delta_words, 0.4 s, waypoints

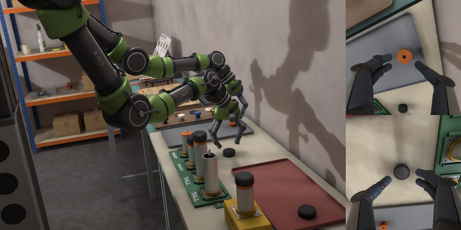R 136 547 1227, -3 100 -1, -98 -3 -20, 51, tips 0 -35 145, 12 34 147, -12 34 147. L 191 545 1489, -3 100 0, 96 3 -27, 48, tips 0 33 146, 12 -32 146, -12 -32 146. Base. Camera 1439, -3 33 94, 99 10 0

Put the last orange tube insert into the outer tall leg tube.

R right 4 down 33 cw 1 open 1t500500500i500500500m500499500 L right 3 down 31 away 2 tipright 1 open 1t500500500i500500500m500500500 B500500500
